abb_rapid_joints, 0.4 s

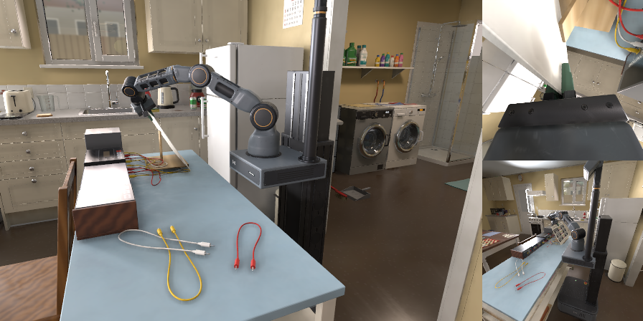R joints 36 53 52 -37 87 55, 462 -428 254, -47 -39 -79, 87 -3 -50, 3. Torso joints 527. Base. Camera 704 1126 472, -41 -87 -28, -90 43 1
MoveAbsJ [35.8,52.6,52.2,-36.5,86.8,55.3], vmax, fine, tool0;
g_MoveTo 2.9;
Set_torso [527.5];
Set_base [0.0,0.0,0.0];

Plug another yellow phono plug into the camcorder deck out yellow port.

MoveAbsJ [35.8,53.0,52.5,-36.7,86.4,55.7], vmax, fine, tool0;
g_MoveTo 0.0;
